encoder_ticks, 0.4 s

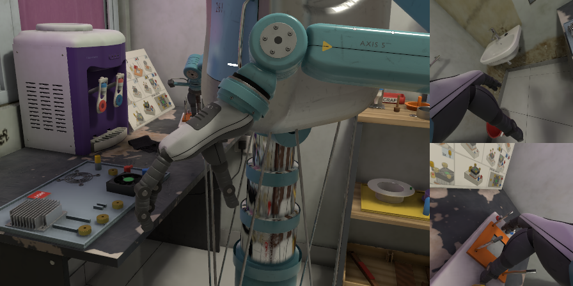R joints -43 9 54 95 4 -62 76, -69 -631 773, -6 2 -100, -44 -90 1, 96, tips 15 -11 123, 21 105 125, 4 106 125. L joints -21 55 3 133 28 -63 38, 350 340 921, 0 0 -100, -100 0 0, 96, tips 15 12 123, 21 -106 124, 4 -106 125. Torso joints 382. Base. Camera 533 788 1163, -41 -86 -31, -90 43 2
1560,2149,2661,3123,2092,1344,2907,96,15,-11,123,21,105,125,4,106,125,1810,2678,2078,3565,2371,1326,2476,96,15,12,123,21,-106,124,4,-106,125,382,0,0,2048

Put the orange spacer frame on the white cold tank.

1540,2145,2676,3167,2114,1314,2897,96,15,-11,123,21,104,124,4,104,126,1811,2678,2078,3565,2370,1326,2476,96,15,12,123,21,-106,124,4,-106,125,382,0,0,2048
